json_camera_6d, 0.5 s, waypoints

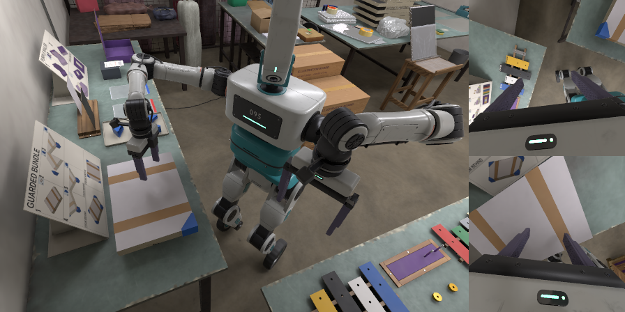R -314 43 975, -7 71 70, 24 -67 71, 89. L 173 137 641, -7 71 70, -76 -49 42, 128. Base. Camera 904, 7 -71 -70
{"right": {"position": [-0.314, 0.043, 0.975], "rotation": [-0.968, -0.218, 0.125, 0.241, -0.667, 0.705], "gripper": 0.089}, "left": {"position": [0.173, 0.137, 0.641], "rotation": [-0.642, 0.507, -0.575, -0.763, -0.491, 0.420], "gripper": 0.128}, "base": [0.000, 0.000, 0.000]}

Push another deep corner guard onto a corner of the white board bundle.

{"right": {"position": [-0.436, -0.074, 1.081], "rotation": [-0.987, -0.150, 0.054, 0.144, -0.690, 0.709], "gripper": 0.089}, "left": {"position": [0.173, 0.136, 0.641], "rotation": [-0.642, 0.507, -0.575, -0.763, -0.490, 0.421], "gripper": 0.128}, "base": [0.000, 0.000, 0.000]}
